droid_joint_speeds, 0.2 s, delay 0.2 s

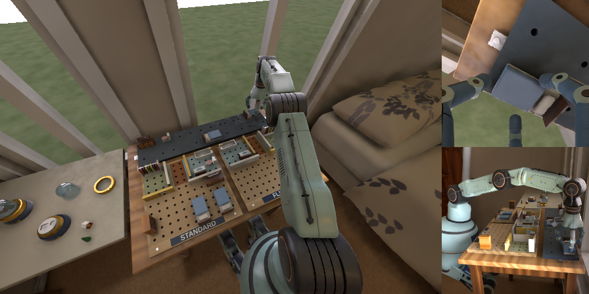R joints 28 58 31 5 81 -115, 594 -321 40, 0 0 -100, 6 100 0, 70, tips 0 -43 147, 37 22 147, -37 22 147. Torso joints 158. Base. Camera 48 177 602, 54 -27 -80, -44 -90 0

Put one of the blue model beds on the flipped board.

[0.00, 0.01, 0.10, 0.00, -0.11, -0.01, 0.57, 0.000, 0.027, 0.000, -0.021, -0.016, 0.002, 0.018, -0.009, 0.001, 0.000, 0.000, 0.000, 0.00]
